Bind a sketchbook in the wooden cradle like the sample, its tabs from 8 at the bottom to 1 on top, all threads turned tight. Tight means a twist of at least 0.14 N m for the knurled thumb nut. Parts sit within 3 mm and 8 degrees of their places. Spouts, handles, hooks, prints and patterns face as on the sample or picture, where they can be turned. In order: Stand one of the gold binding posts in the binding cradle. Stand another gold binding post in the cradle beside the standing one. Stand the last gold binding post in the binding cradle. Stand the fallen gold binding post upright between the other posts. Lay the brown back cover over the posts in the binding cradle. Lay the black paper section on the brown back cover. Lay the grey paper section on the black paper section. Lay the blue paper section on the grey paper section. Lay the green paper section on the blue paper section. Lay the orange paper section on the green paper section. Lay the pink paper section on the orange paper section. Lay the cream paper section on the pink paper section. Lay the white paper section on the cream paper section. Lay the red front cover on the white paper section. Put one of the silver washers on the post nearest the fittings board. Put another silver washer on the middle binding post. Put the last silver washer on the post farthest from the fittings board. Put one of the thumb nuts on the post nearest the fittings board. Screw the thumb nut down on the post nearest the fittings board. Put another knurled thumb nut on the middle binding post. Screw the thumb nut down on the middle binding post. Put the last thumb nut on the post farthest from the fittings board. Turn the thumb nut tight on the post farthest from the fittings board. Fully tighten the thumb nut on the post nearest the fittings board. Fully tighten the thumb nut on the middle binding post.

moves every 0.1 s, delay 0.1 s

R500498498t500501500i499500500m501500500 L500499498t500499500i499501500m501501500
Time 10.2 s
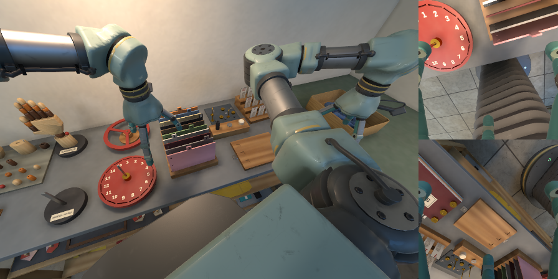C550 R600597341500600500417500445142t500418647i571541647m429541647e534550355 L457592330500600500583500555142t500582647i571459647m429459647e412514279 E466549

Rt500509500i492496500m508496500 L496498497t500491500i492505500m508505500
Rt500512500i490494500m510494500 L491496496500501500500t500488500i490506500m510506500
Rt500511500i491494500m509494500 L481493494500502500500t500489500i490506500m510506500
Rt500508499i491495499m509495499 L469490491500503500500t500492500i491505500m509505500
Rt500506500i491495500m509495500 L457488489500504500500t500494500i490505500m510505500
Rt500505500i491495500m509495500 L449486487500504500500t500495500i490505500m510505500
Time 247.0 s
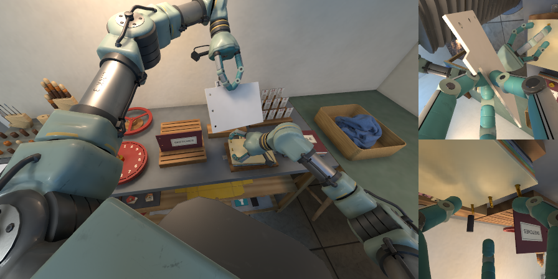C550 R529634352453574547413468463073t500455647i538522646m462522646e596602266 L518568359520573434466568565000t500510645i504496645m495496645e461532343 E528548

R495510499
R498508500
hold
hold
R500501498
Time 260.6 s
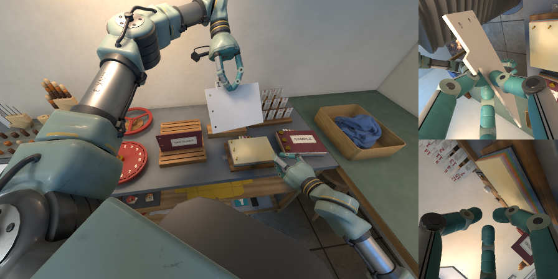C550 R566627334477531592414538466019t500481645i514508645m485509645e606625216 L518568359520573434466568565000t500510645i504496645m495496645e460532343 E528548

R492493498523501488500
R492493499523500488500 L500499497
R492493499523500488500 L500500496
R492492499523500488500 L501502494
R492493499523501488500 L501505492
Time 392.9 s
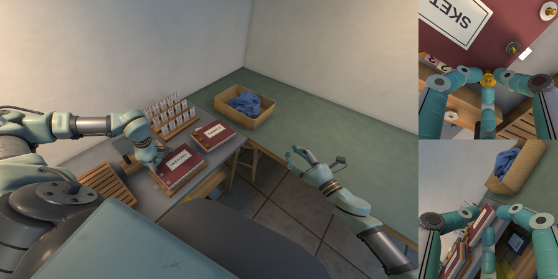C548 R582624348461502592510599502026t500479646i518510646m482511646e616612225 L441642342500600499539499408015t500516646i514492646m488492645e381563314 E528548

L501498498500514500500
L501498498500524500500
L501497498500523500500
hold
hold
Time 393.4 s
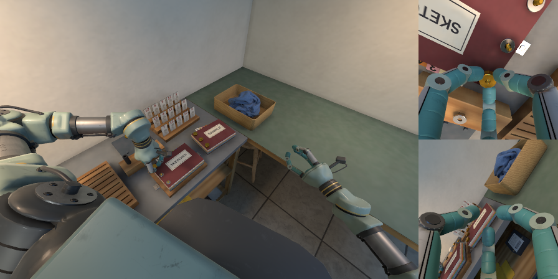C548 R582624348461502592510599502026t500479646i518510646m482511646e616612224 L441642342500600499521499402016t500516646i515494646m486494646e381563314 E528548

L500498499500502500500i476519481m529508482
hold
Lt500483490i480498491m528512481
Lt500487493i483495494m522513484
Lt500493497i492500497m512507493
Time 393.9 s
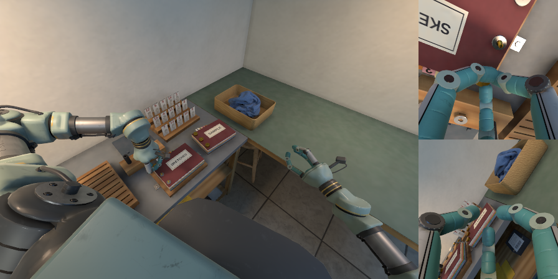C548 R582624348461502592510599502026t500479646i518510646m482511646e616612225 L441642342499600498516499401009t500510643i509510638m491491645e381563314 E528548

Lt500501500i499500500m499500500
Lt500501500i501499500m499499500
Lt500502499i502498500m498498500
Lt500502499i502497500m499497499
Lt500504500i506494503m497497500
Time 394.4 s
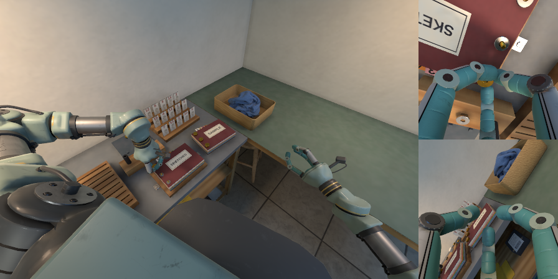C548 R582624348461502592510599502026t500479646i518510646m482511646e616612225 L441642342499600499516499401016t500515645i512510638m486490646e381563314 E528548

Lt500506501i508489506m495498500
Lt500508502i508482508m494500501
Li509481507m496501500
Lt500502501i504485504m498501500
Li500494501
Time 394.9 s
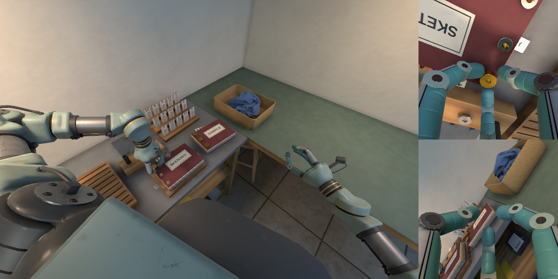C548 R586627346460502592510599502026t500479646i518510646m482511646e621614223 L446644339500600499516499401029t500523646i520494646m481488646e385565311 E528548

Li498500500
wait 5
L500499499
hold
hold
L500499498500491500500
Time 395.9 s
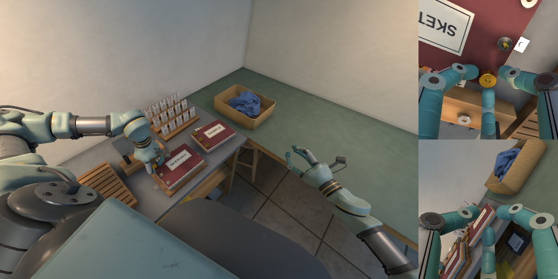C548 R582624348461502592510599502026t500479646i518510646m482511646e616612225 L441642342499600499516499401030t500523646i520489647m480489646e380563314 E528548

L500499498500481500500
L501499499500466500500
L500499499500453500500
L500499499500445500500
L500498499500441500500
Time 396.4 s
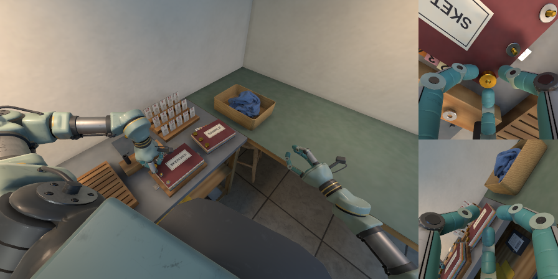C548 R582624348461502592510599502026t500479646i518510646m482511646e616612225 L441642342500600499547499412030t500523646i520489647m480489646e380563314 E528548

L500498499500441501500i499499500
L500498499500444501500
L500499499500460500500
L500499499501478500500
hold
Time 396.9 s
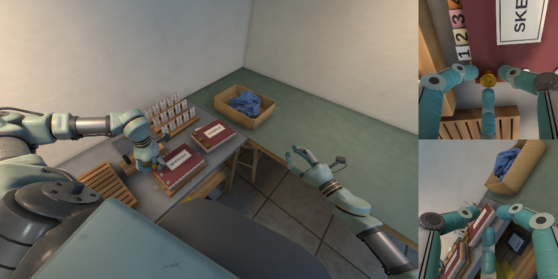C548 R582624348461502592510599502026t500479646i518510646m482511646e616612225 L441642342500600499597499476030t500523646i520488647m480489646e380564313 E528548

hold
L500498498500500500500
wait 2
Lt500496500i496503500m504502500
L501499499
Lt500495500i495503500
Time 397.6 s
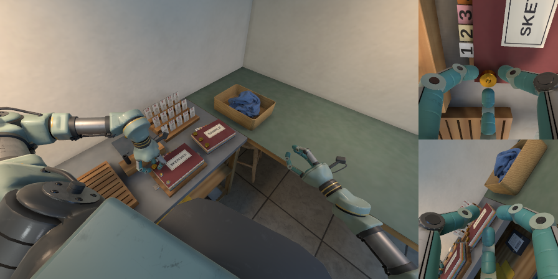C548 R582624348461502592510599502026t500479646i518510646m482511646e616612225 L441642342500600499598499479029t500522646i519489647m481489646e380564313 E528548

Lt500495500i495503500m504502500
Lt500496500i499501500m504502500
Lt500499500i498501499m501501500
Lt500491495i487508492m511507493
Lt500486492i479512487m518511488
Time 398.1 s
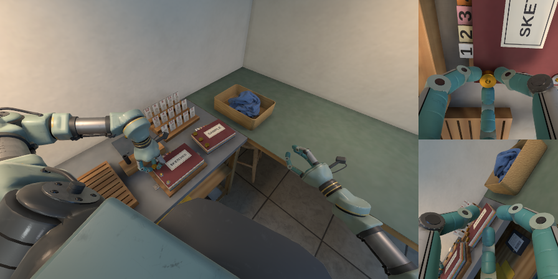C548 R582624348461502592510599502026t500479646i518510646m482511646e616612225 L441642342500600499598499479018t500517647i515491647m485491646e380564313 E528548

Lt500487493i482511489m516509490
hold
Lt500486493i481511488m517510490
hold
L500498499500508500500i481512488
L500498499500521500500
L500498499500534500500
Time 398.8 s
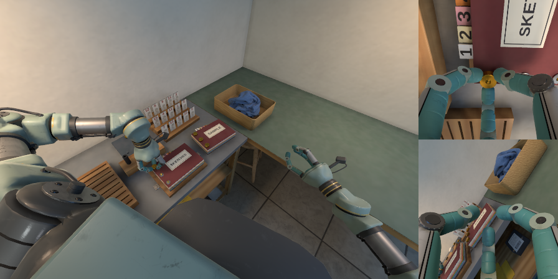C548 R582624348461502592510599502026t500479646i518510646m482511646e616612225 L441642342500600499597499475016t500516646i514492646m486492645e380564313 E528548

L500498498500542500500
L500498498500536500500m519507490
L500498498500523500500t500484491i482517486m523506487
Lt500482490i482520485m526506485
Lt500480489i480523482m528506483
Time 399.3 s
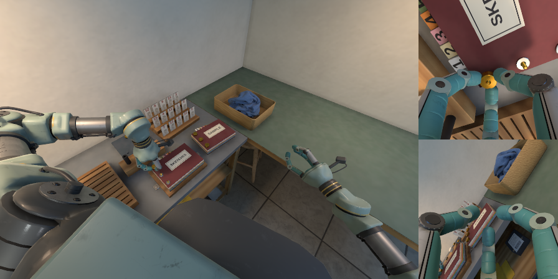C548 R586627346460502592510599502026t500479646i518510646m482511646e621614223 L446645339500600499575499434016t500516645i511488646m484496645e385566310 E528548

hold
Li479524481m528505483
Li480524481m529504483
hold
hold
L501497499i480525481m529502483
hold
Li481526481
Li481527481m530501484
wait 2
L500497499500513500500
L501497499500524500500
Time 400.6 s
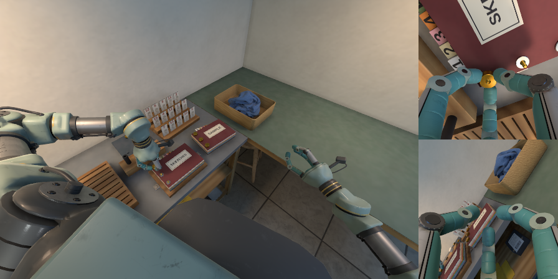C548 R582624348461502592510599502026t500479646i518510646m482511646e616612225 L441642342500600499575499434015t500516645i513491646m486495645e381563313 E528548

L501497499500523500500
L500498498500514500500i482524482m516513488
Lt500483491i480500490m500514498
L496498500t500487493i485496495m495510502
Lt500489495i487495497m494507503
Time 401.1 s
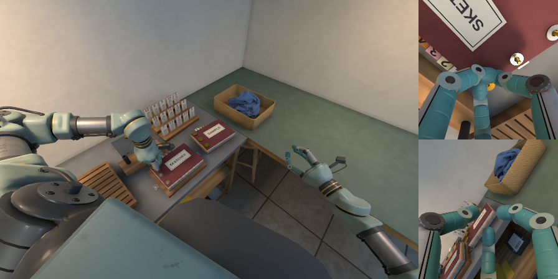C548 R586627346460502592510599502026t500479646i518510646m482511646e620614223 L446644339500600499558499418005t500512644i507508640m507495636e384566310 E528548

Lt500490496i489494498m494505503
Lt500491496i493497498m495501503
Lt500498498i500493502m488497506
Lt500507500i510488505m480492508
Lt500509501i514486506m478490509
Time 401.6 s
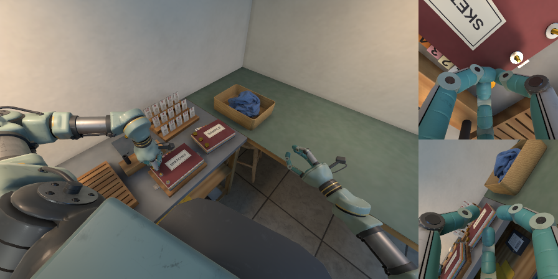C548 R586627346460502592510599502026t500479646i518510646m482511646e620614223 L446644339500600499558499418004t500514646i509507641m503496638e385566311 E528548

Lt500509501i513487505m476490509
Lt500505500i506488502m474490509
Lt500502500i501493501m472489510
Lm475490509
Li499499500m476490509
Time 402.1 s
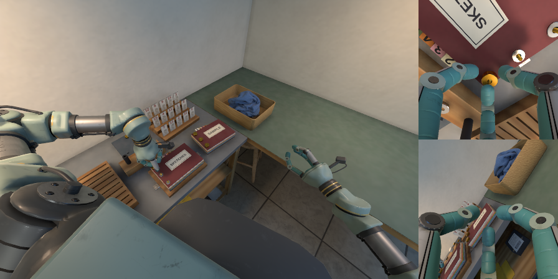C548 R586627346460502592510599502026t500479646i518510646m482511646e620614223 L446643340500600500558500418024t500523646i521489647m488493641e384566311 E528548

Lm476489509
Lm476489508
Lm487493505
Lm508503498
Lm514506497
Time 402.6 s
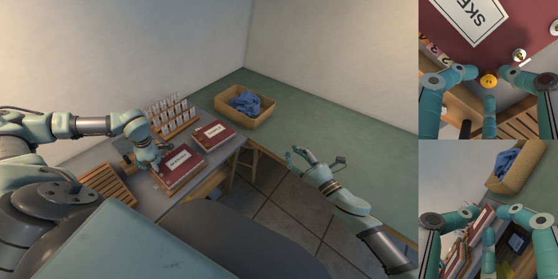C548 R582624348461502592510599502026t500479646i518510646m482511646e616612225 L441642342500600499557499418040t500523647i520488647m467483650e380563314 E528548

Lm513506497
Lm507503498
L500499499500499500500
L500499499500491500500
L500499499500482500500
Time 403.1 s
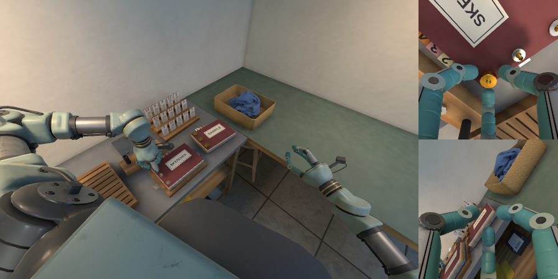C548 R582624348461502592510599502026t500479646i518510646m482511646e616612225 L441642342500600499560499420031t500523647i520488647m480488647e380563314 E528548

L500498498500469500500
L500498498500459501500
L500498498500453501500
L501498499500454500500
L500499499500467500500
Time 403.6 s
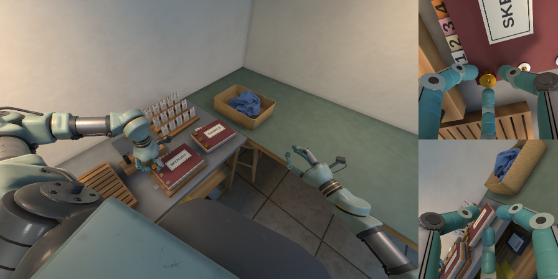C548 R582624348461502592510599502026t500479646i518510646m482511646e616612225 L441642342500600499593499463031t500523647i520488647m480488647e380564313 E528548

L500499499501482500500
hold
hold
L500498499500500500500
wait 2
Lt500495500i495503500m505503500
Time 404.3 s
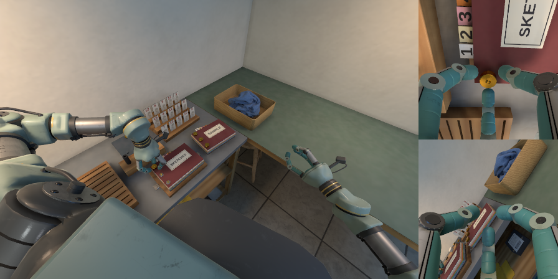C548 R582624348461502592510599502026t500479646i518510646m482511646e616612225 L441642342500600499598499479031t500523647i520488647m480488647e380564313 E528548

L500499498
Lt500495500m505503500
Lt500495500i495503500m505503500
Lt500496499i495503498m505503498
Lt500489494i485509491m515509491
Lt500482490i477513484m523513484
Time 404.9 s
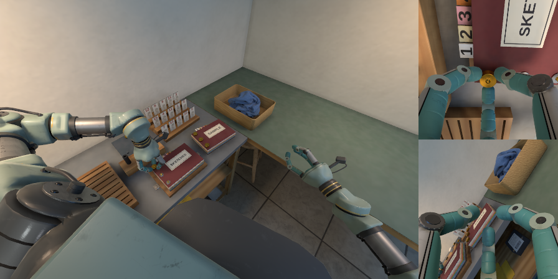C548 R582624348461502592510599502026t500479646i518510646m482511646e616612225 L441642342500600499598499479018t500517647i515491647m485492647e380564313 E528548

Lt500484491i479512486m521512486
hold
Lt500483491i478512486m522513486
Li478513485m522513485
Lt500482490
L500498499500508500500
L500498499500521500500
L500498499500534500500
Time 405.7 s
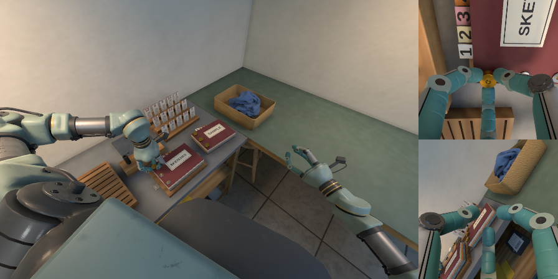C548 R582624348461502592510599502026t500479646i518510646m482511646e616612225 L441642342500600499597499474016t500516646i514492646m486493646e380564313 E528548

L500498499500541500500
L500498499500536500500i479516485m525511484
L500498498500523500500
Li482519485m527506484
Li482520485m527505484
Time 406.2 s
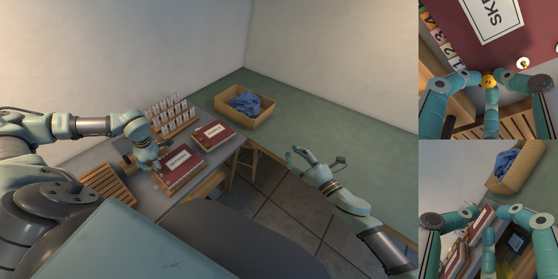C548 R586627346460502592510599502026t500479646i518510646m482511646e621614223 L445645339500600499575499434016t500516646i511488646m485497646e385566310 E528548

Li483521485m527504485
hold
L500497499501502500500i482522484m527503485
L500497499501513500500
L500498499500523500500i482523484m528502485
L501498499500522500500i483524484m528501485
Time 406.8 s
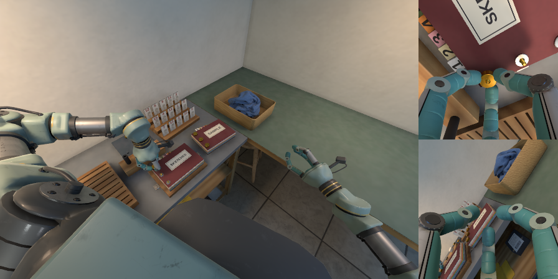C548 R582624348461502592510599502026t500479646i518510646m482511646e616612225 L441642342500600499569499428015t500516646i511488646m485497645e380563313 E528548

hold
Li485526484m528499485
hold
Lt499482490i485528483m527500485
hold
L501498499500508500500
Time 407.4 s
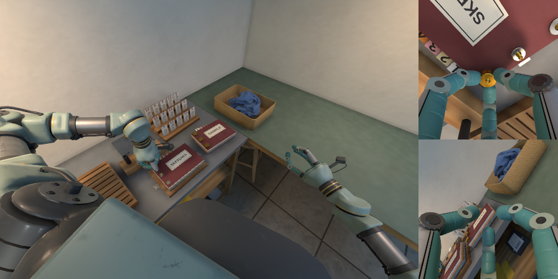C548 R582624348461502592510599502026t500479646i518510646m482511646e616612225 L441642342500600499558499418015t500516646i511488646m487495645e380563313 E528548

L501498499500520500500t499481489i485529482m527501485
L501498499500524500500
L502498499500518500500t499479489i485530482m523504487
Lt499478488i485530481m512512491
Lt499477487i480518484m503516495
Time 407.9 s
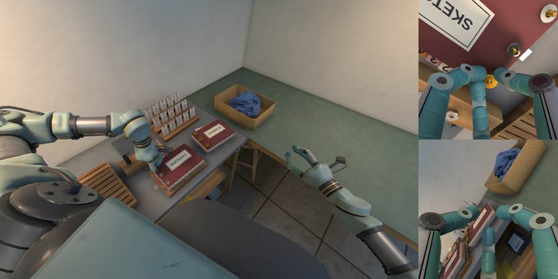C548 R582624348461502592510599502026t500479646i518510646m482511646e616612224 L442642342500600498538499408011t500514645i512506641m509491635e381563314 E528548

L498497501t500483491i481496492m499512499
Lt500486493i483494495m498507501
Lt500508502i508483507m476492511
Lt500511502i512482507m473491511
Lt500509501
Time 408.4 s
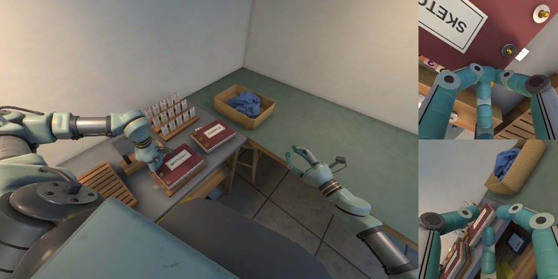C548 R582624348461502592510599502026t500479646i518510646m482511646e616612225 L442641342500600499536499407005t500514645i511506641m503496638e380563314 E528548

Lt500506501i509488504m476491509
Li503494501m476489509
Li500497500m474488509
Lm477489509
Lm476488509
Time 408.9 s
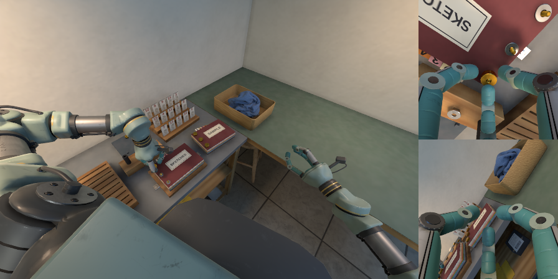C548 R582624348461502592510599502026t500479646i518510646m482511646e615612225 L442640343500600500537500407025t500523647i520489646m487493642e380563314 E528548

Lm477488509
Lm484492506
Lm506503499
Lm513506497
Lm512506496
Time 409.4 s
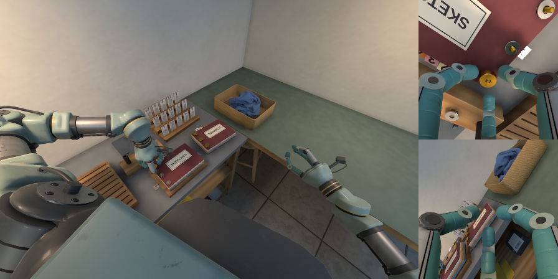C548 R582624348461502592510599502026t500479646i518510646m482511646e616612224 L441642342499600499537499407035t500523647i520489646m473485649e381563314 E528548

hold
Lm503501499
L500499499500496500500
L500499499500488500500m501500500
L500499499500474500500
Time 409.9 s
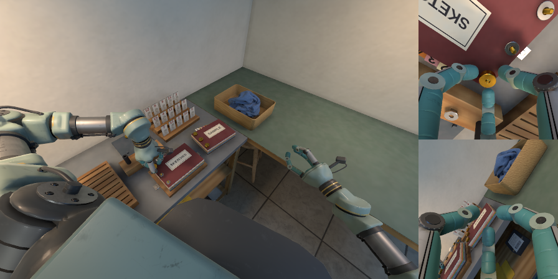C548 R582624348461502592510599502026t500479646i518510646m482511646e616612225 L441642342499600499539499408030t500523647i520489646m480488647e380563314 E528548

L500498499501457500500
L501498499501444500500
L500498499500437500500
L501498499500434500500
L500498499500433500500
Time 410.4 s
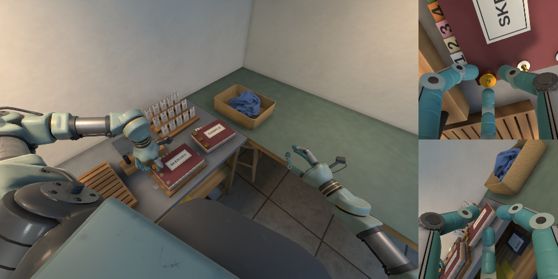C548 R582624348461502592510599502026t500479646i518510646m482511646e616612225 L441642342500600499589499454030t500523647i520489646m480488647e380563313 E528548

L500498499500445500500
L500498499500465500500
hold
hold
hold
